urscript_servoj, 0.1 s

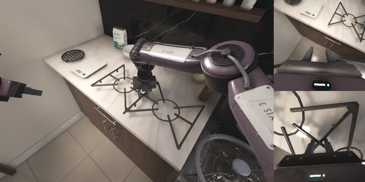R joints 100 -2 -122 51 -70 28 140, 610 -33 963, 0 0 -100, 8 -100 0, 32. L joints 117 96 -97 118 -74 4 96, 482 398 1130, 55 -17 -82, -30 -95 0, 44. Torso joints 774. Base. Head 0 46. Camera 142 3 1486, 69 0 -72, 0 -100 0
servoj([1.7497, -0.0320, -2.1323, 0.8868, -1.2203, 0.4897, 2.4456]) # right
rq_move(180) # right
servoj([2.0478, 1.6819, -1.6858, 2.0528, -1.2899, 0.0650, 1.6805]) # left
rq_move(154) # left
set_torso([0.774])
set_base([0.000, 0.000, 0.0000])
set_head([0.0007, 0.7976])

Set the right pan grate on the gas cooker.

servoj([1.8348, 0.0071, -2.0903, 0.9615, -1.2797, 0.5015, 2.4243]) # right
rq_move(255) # right
servoj([2.0473, 1.6862, -1.6865, 2.0566, -1.2884, 0.0637, 1.6799]) # left
set_base([0.000, 0.000, 0.0002])
